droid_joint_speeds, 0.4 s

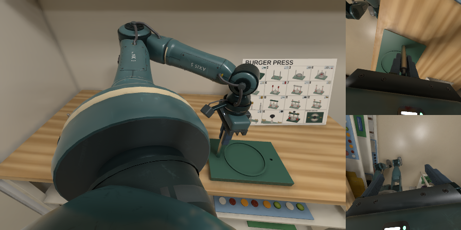R joints -9 120 31 128 -55 86 -132, 307 -281 263, 0 0 -100, 0 -100 0, 110. L joints -18 102 15 132 -84 80 -149, 311 335 121, 0 0 -100, 24 97 0, 16. Torso joints 424. Base. Head 72 39. Camera 55 82 483, 23 74 -64, 95 -30 0

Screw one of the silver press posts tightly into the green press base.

[0.00, 0.00, 0.00, 0.00, 0.00, 0.00, 0.00, 0.00, 0.01, -0.01, -0.01, 0.00, -0.01, 0.01, -0.01, 0.74, 0.000, 0.000, 0.000, 0.000, 0.00, 0.00]
